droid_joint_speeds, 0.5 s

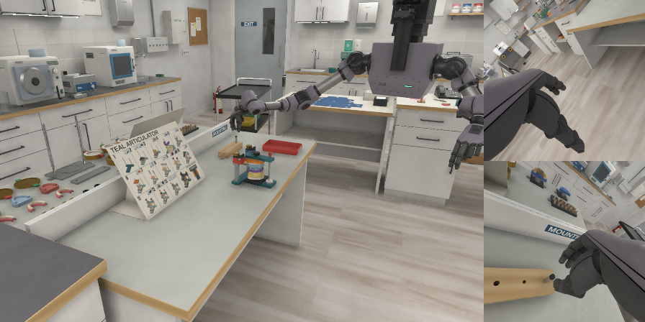R joints 26 44 59 2 -88 84, 423 -747 121, 0 -2 -100, -26 -97 2, 31, tips 15 24 124, 22 70 126, 5 69 125, -11 40 66, -27 38 59. L joints 7 41 129 40 -89 16, 470 360 214, 0 0 -100, -98 17 0, 96, tips 15 10 124, 26 -103 125, 5 -104 125, -11 -40 66, -27 -37 59. Torso joints 733. Base. Camera 1819 440 650, -72 -59 -37, -63 77 0

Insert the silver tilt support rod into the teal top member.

[0.01, -0.03, -0.08, -0.03, 0.07, 0.01, 0.68, 0.000, 0.000, 0.000, 0.000, 0.000, 0.000, 0.000, 0.000, 0.000, 0.000, 0.000, 0.000, 0.000, 0.000, 0.000, 0.00, 0.00, 0.00, 0.00, 0.00, 0.00, 0.00, 0.000, 0.000, 0.000, 0.000, 0.000, 0.000, 0.000, 0.000, 0.000, 0.000, 0.000, 0.000, 0.000, 0.000, 0.000, 0.000, 0.000, 0.000, 0.000]
